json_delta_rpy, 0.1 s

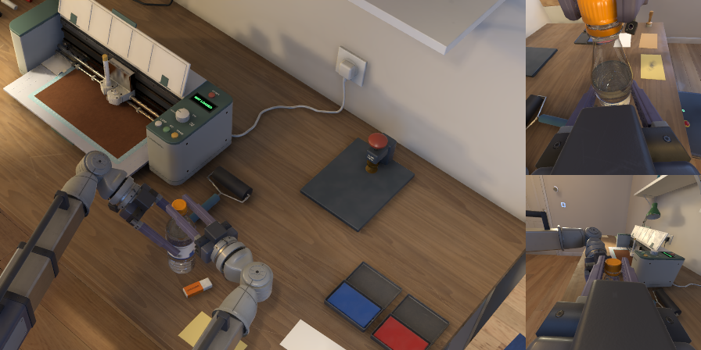R 664 201 215, 13 99 0, 99 -13 -1, 30. L 665 199 99, 22 -85 -48, -97 -25 0, 59. Camera -89 -584 1643, 50 39 -77, 65 -76 5

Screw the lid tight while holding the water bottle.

{"right": {"rotation": {"roll": 0.0, "pitch": 0.0, "yaw": -8.7}, "grip": 0.26}, "left": {"grip": 0.63}}
